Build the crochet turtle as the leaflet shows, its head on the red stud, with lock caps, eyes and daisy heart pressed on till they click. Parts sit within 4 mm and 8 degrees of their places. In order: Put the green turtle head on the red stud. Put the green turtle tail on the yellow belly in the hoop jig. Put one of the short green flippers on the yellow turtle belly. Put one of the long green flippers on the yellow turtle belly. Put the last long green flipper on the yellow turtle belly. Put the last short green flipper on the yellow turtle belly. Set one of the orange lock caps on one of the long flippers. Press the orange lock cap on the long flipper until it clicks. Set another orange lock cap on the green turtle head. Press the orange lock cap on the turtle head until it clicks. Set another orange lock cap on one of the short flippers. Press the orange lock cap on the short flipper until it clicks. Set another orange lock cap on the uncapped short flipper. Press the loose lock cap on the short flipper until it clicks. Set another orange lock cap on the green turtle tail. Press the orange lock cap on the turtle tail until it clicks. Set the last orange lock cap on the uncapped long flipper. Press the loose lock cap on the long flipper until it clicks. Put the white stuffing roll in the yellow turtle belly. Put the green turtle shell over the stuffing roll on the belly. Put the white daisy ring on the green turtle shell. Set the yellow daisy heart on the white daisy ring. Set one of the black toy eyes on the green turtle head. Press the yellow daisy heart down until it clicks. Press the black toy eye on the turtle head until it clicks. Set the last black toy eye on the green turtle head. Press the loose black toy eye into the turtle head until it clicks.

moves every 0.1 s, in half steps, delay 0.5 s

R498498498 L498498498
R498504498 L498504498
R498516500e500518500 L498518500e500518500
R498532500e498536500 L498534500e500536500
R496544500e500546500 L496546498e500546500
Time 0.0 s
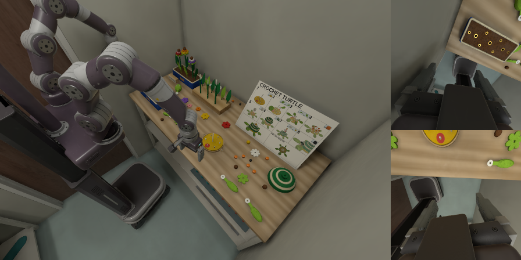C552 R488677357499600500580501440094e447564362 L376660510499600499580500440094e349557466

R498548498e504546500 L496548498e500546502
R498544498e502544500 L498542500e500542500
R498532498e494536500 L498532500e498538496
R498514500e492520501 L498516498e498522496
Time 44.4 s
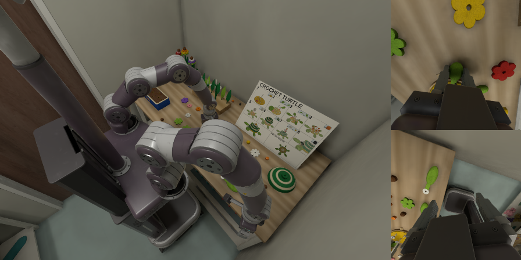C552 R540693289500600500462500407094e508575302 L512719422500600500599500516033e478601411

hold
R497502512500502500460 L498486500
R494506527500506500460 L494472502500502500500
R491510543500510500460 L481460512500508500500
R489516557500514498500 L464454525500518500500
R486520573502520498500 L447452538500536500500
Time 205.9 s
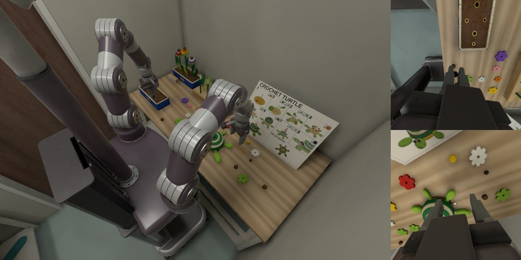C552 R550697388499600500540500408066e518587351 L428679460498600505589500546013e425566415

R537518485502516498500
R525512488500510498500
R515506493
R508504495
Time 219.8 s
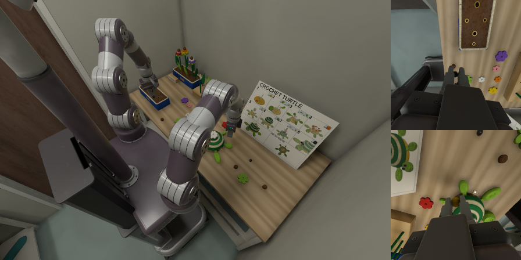C552 R538698398501600500473501404021e513590356 L428679460497600505589500547013e425566415

R484492499
R490494499
hold
hold
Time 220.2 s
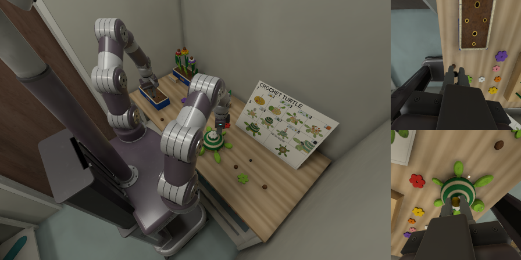C552 R523691399500600500489500401021e503583354 L428680460497600505589500546013e425566415

hold
hold
hold
hold
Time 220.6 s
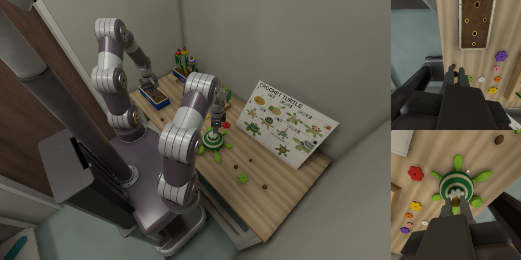C552 R520690399500600500491500400021e502582354 L428680460497600505589500546013e425566415

hold
R494512499
R488522497
R488524497
R492520499
R496514498
R498508498
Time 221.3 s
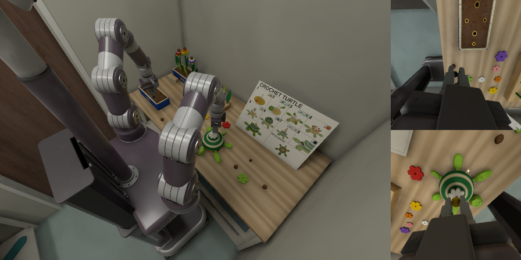C552 R519691399500600500491500400021e502583354 L428679460497600505589500547013e425566415

R500506496
R500506496
R500504498
R500504498
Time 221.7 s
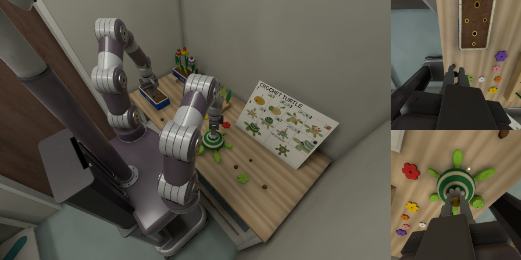C552 R517695399500600500491500400021e501585356 L428679460497600505589500546013e425566415

hold
hold
hold
hold
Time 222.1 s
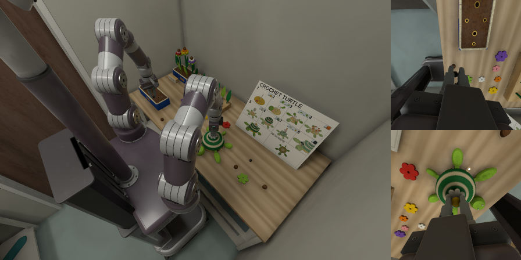C552 R517697399500600500491500400021e501586357 L428679460497600505589500546013e425566415

hold
hold
R500500498
hold
R500498498500498500510
R500498498500498500508
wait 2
R500496496
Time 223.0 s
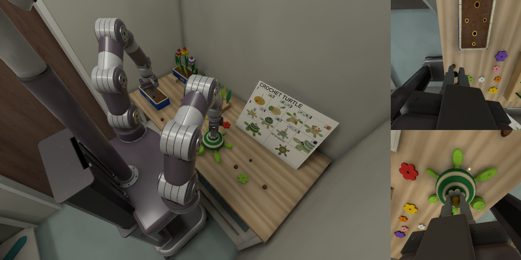C552 R517698399500600500491500400021e502586357 L428679460497600505589500546013e425566415

R500482496
R500470498
R500476498
hold
